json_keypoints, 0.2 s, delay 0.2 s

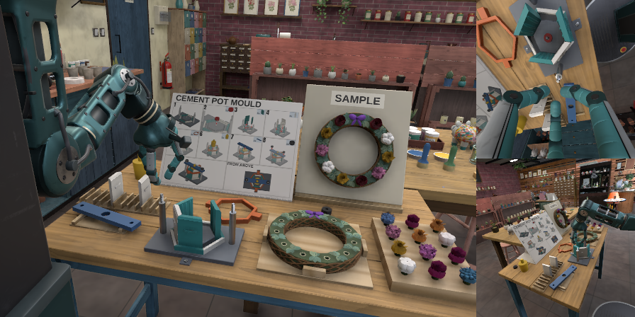R 381 -47 173, 14 2 -99, -55 84 -6, 21, tips 0 -20 153, 16 9 152, -16 9 152. Base. Camera -337 -325 520, 92 11 -37, 14 -99 4
{"arm": {"points": [364.4, -50.2, 291.3, 392.2, -64.3, 173.6, 369.9, -30.2, 171.4], "thumb": [0.0, -20.1, 152.7], "index": [15.5, 9.0, 151.8], "middle": [-15.6, 9.0, 151.9]}, "base": [0.0, 0.0, 0.000]}

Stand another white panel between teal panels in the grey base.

{"arm": {"points": [445.8, 49.0, 292.9, 468.3, 35.9, 173.8, 438.0, 66.0, 172.5], "thumb": [0.0, -20.4, 152.4], "index": [16.6, 9.6, 152.0], "middle": [-16.4, 9.2, 152.3]}}
